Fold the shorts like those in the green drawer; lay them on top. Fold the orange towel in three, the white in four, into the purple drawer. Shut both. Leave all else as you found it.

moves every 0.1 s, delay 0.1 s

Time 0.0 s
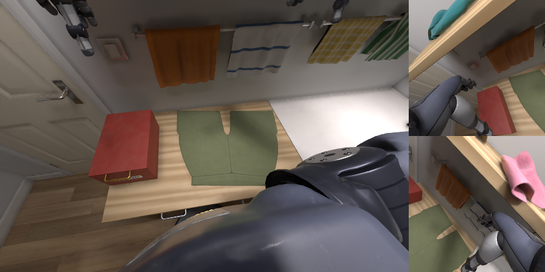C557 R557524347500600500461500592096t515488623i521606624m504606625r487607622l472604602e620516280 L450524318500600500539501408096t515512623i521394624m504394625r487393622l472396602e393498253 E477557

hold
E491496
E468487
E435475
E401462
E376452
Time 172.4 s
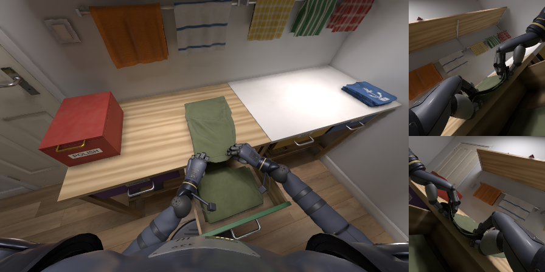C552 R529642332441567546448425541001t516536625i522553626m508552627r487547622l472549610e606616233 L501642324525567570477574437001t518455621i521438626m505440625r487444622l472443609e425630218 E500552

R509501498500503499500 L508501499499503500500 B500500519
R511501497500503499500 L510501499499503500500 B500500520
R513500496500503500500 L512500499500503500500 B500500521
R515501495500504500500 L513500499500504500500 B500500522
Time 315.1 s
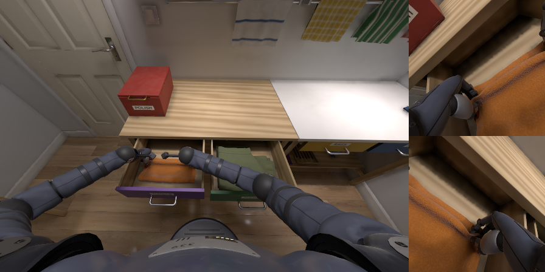C552 R479675337499598481504519598000t519543623i529556625m503554624r488552619l473553609e551617286 L423675339499598481496481402000t515457622i517441626m504445624r488452619l472447609e377596262 E500552

R500504505499500500500 L501505505
R500502503
hold
hold
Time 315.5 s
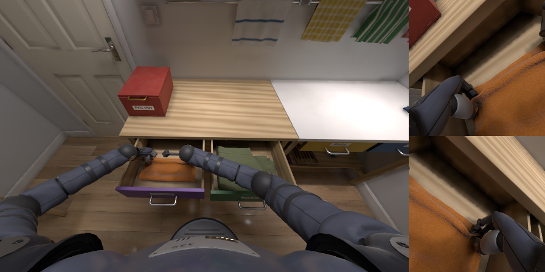C552 R479677338499598480504520598000t519543623i529556625m503554624r488552619l473552609e550616287 L423677340499598479496479402000t515457622i517441626m504445624r488452619l472447609e379597264 E500552

hold
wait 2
R500500503 L500500503501500500500
R501500506501500500500 L500500507
R501500508502500500500 L500500509502500500500
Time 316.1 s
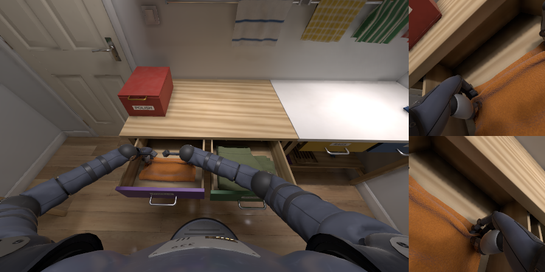C552 R479677339499598480504520598000t519543623i529556625m503554624r488552619l473552609e550616287 L423677341499598480496480402000t515457622i517441626m504445624r488452619l472447609e379597264 E500552

R500500508503500500500 L500500508503500500500
R500500508503500500500 L500500507
R500500507502500500500 L500500507502500500500
R501500505 L501500505
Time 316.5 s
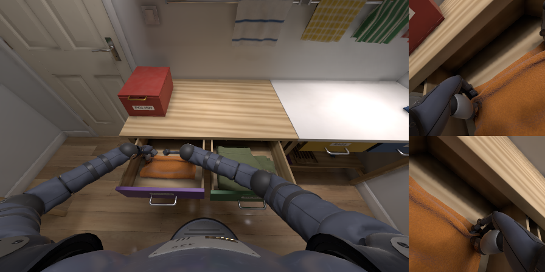C552 R479677343499599484504516599000t519543623i529556625m503554624r488552619l473552609e550615288 L423677345499599483496483402000t515457622i517441626m504445624r488452619l472447609e380598265 E500552

R500500502501500500500
hold
hold
hold
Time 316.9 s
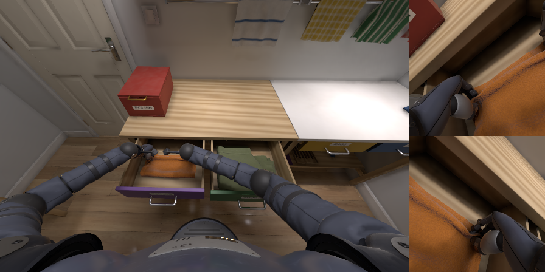C552 R479677344499599485504515599000t519544623i529556625m503554624r488552619l473552609e549615288 L423677346499599484496484401000t515457622i517441626m504445624r488452619l472447609e380599265 E500552

hold
R501498501 L500497501
R501495502 L500495502
R500495502t500522489i491485494m501494497r500501501l500502500 L500496502t504478490i503518494m501506498r500498501l500499501
Rt498505498i492493498m501501500r500505502l500505500 L500498501t502495498i503508497m501500500r499492502l500494501
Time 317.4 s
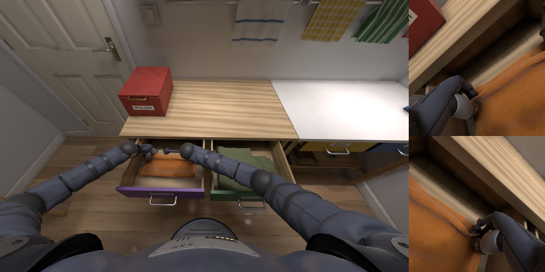C552 R479675344499599485504515599000t519544623i529556625m503554624r488552619l473552609e550615288 L423675346499599484496484401000t515457622i517441626m504445624r488452619l472447609e380598265 E500552

R500500501t497492501i494502500m501505501r500508502l500506500 L500499501501500500500t500508501i502500499m500496500r499490502l500493500
Rt498490502m501506501l500506500 Lt498509501i500499499m499496500r500491501
R500499501t498487502i498503499m501508501r500506500l500506500 L500500501t498512501i500497499m499494500r500492501l500494500
R500499501501500500500t498490501m500505500r500503500l500506500 Lt499511501i500495500m500495501l500494500
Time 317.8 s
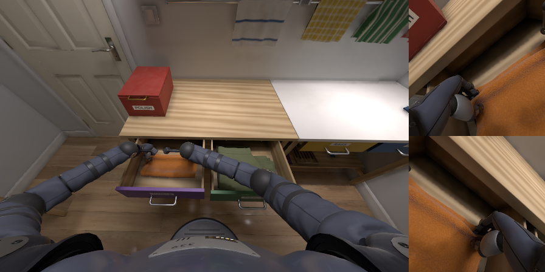C552 R479675344499599485504515599008t515536624i521559626m504559625r488559622l473558609e550615289 L423675347499599485496485401008t515464624i521441625m504441625r488441621l473440609e380598265 E500552

Rt500493500i500505500m500505500r500505500l500507500 L500499501t500506500i500495500m500495500r500495500l500494500
R500500501t500498500m500502500 L500499501t500504500i500496500m500496500r500495500l500495500
Rt501498500i500505500m500504500r500505500l500506500 L500499501501500500500i500497500m500496500l500496500
Rt500498500i500504500r500504500 Lt500503500i500496500m500496500r500495500l500495500
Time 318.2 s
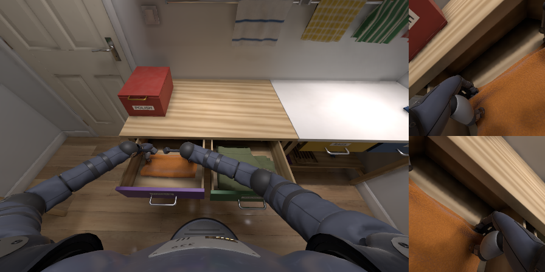C552 R479675345499599485504515599021t515528625i521564625m504564625r488564621l473566609e550615289 L423675347499599485496485401022t515472624i521435625m504435625r488435622l473433609e380598266 E500552

R500499501t500496500i500505500m500505500r500505500l500505500 L500500501t500503500i500496500m500496500r500496500l500496500
R500499501501500500500m500503500
R500497502503500500500 L500497502502500500500
R500495502504500500500 L500494503504500500500
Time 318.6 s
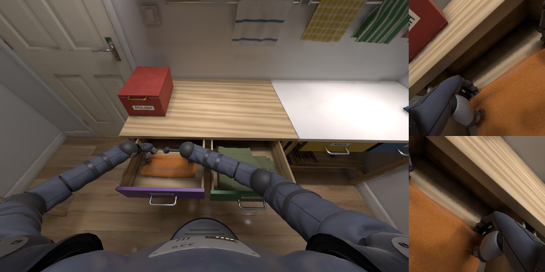C552 R479675345499599486504514599029t515525625i521569625m504569625r488569621l473571609e549614289 L423675347499599486496486401029t515475624i521431625m504431625r488430622l473429609e380598265 E500552

R501493503504500500500 L500493503505500500500
R501492503505500500500t500499500i500501500m500501500r500501500l499501500 L501493502505500500500t500502500i500499500m500499500r500499500l500499500
R500487501507500500500 L501487500506500499500
R500482498508500500500t500498500i500502500m500502500r500502500l500502500 L500481498508500499500i500498500m500498500r500498500l500498500
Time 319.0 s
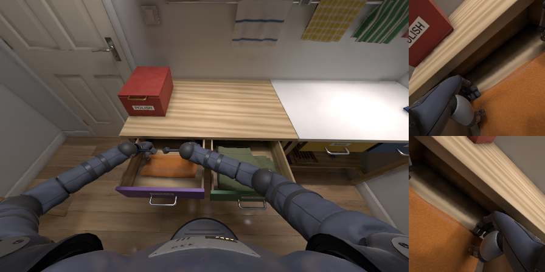C552 R479672347499600492504508600030t515525625i521569625m504569625r488570621l473572609e551615289 L423672349499600492496492400030t515475624i521431625m504430625r487430622l473428609e379598264 E500552

R500478496508500499500 L499478496508500500500m500499500
R500476495508500499500t500497500i500503500m500503500r500503500l500503500e507498502 L500477495508500500500t501503500i500497500m500497500r500497500l500497500
R500470493509500500500i500502500e508497503 L500470494510500500500m500498500
R500464492511500500500t500497500i500503500m500503500r500503500l500503500e508497503 L500463492511500500500t500504500i500497500m500497500r500497500l500497500
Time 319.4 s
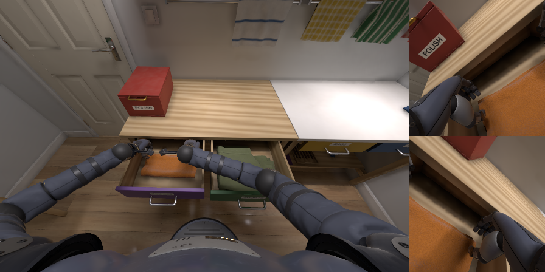C552 R479662346500600506504494600035t514522625i521572626m504572625r488573622l473574609e554615289 L423662348500600506496506400035t515478624i521428625m504428625r487427622l473426609e375595259 E500552

R500460490512500499500t501497500e506498503 L500460490511500500500
R499459489512500499500t501496500i500503500m500503500r500503500l500503500e504497504 L500460489511500499500t500503500i500497500m500497500r500497500l500497500
R500460490511500499500e502496505 L500460490512500499500
R500463491510500500500t500498500l500502500e501495505 L500463491511500500500
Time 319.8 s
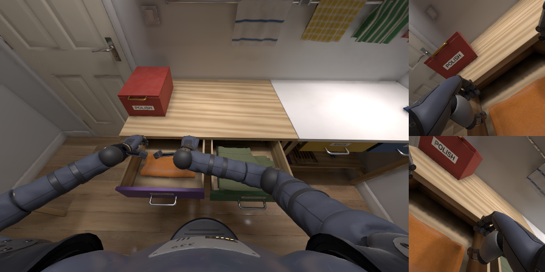C552 R479645342501597523504477597042t515519625i521575626m504575625r488576622l473577609e557614290 L423645344501597523496523403042t515481624i521425625m504425625r487424622l473423609e369587251 E500552

R500477494506500500500 L500477494507500500500
R500492498 L500492498
hold
R500501501500500500500 L500501501
